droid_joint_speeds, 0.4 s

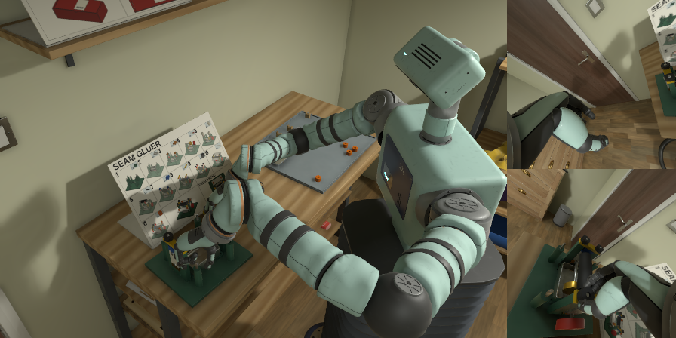R joints 47 33 -38 104 63 -100 70, 523 -98 158, 0 0 -100, 97 26 0, 18, tips 13 24 104, 20 54 105, 5 54 105. L joints 94 71 -75 101 99 -82 78, 557 233 347, 0 0 -100, -100 0 0, 21, tips 13 -16 104, 13 -62 105, 5 -37 62. Torso joints 312. Base. Camera 463 763 992, -3 -79 -61, -100 4 0

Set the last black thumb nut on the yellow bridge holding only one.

[0.01, -0.71, 0.19, -0.28, -0.14, -1.71, 2.12, 0.97, 0.000, -0.006, 0.004, 0.000, 0.000, 0.000, 0.000, 0.004, 0.003, 0.01, 0.00, 0.00, 0.00, 0.01, -0.01, 0.00, 0.74, 0.000, 0.000, 0.000, 0.000, 0.000, 0.000, 0.000, 0.000, 0.000, -0.003, 0.000, 0.000, 0.000]
